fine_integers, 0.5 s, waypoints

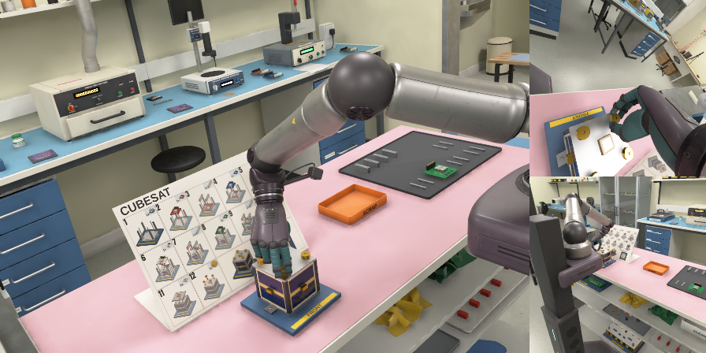R 461 308 987, 0 0 -100, -72 69 0, 11, tips 15 34 124, 24 59 125, 5 60 125, -10 43 56, -22 42 51. Base. Camera -223 833 1585, 73 -55 -41, -64 -75 -14
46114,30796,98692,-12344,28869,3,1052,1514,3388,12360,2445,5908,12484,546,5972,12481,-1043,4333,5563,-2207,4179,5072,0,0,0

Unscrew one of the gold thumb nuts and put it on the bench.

46163,30914,98689,-26876,16330,82,0,1698,5415,11586,2155,4972,12135,608,5003,12008,-1066,4366,5541,-2139,4095,5130,2,4,0
